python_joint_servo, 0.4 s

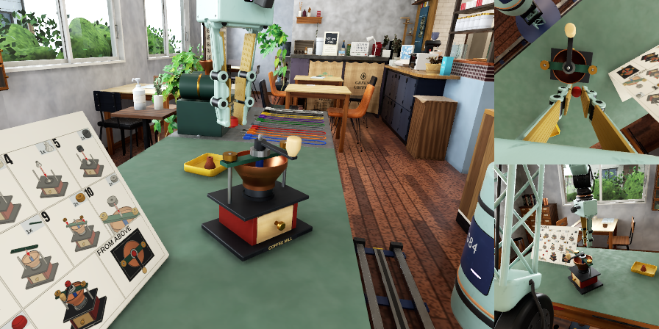R joints -2 21 119 0 39 -133, 653 24 251, 2 0 -100, 69 72 1, 25. Torso joints 145. Camera 503 674 380, 17 -93 -34, -98 -19 2
arm.servo_j([-0.042, 0.375, 2.071, -0.008, 0.673, -2.328])
arm.gripper.move(0.025)
torso.move(0.145)

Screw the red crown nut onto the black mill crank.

arm.servo_j([-0.068, 0.289, 2.139, 0.002, 0.714, -2.766])
arm.gripper.move(0.000)
